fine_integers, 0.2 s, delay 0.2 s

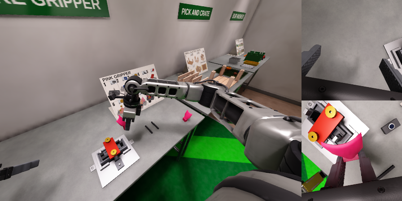R 443 -70 137, -3 26 -96, 92 -36 -13, 25. L 410 296 176, 55 -20 -81, -34 -94 0, 110. Base. Camera 118 -37 525, 71 -34 -61, -43 -90 0
44291,-6991,13673,-24096,-16127,-1746,2538,40964,29623,17558,28468,-5040,9241,11000,0,0,0

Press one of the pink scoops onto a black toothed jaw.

43381,-4796,14312,-21056,-19295,-2662,22,40949,29624,17546,28468,-5040,9242,11000,0,2,1
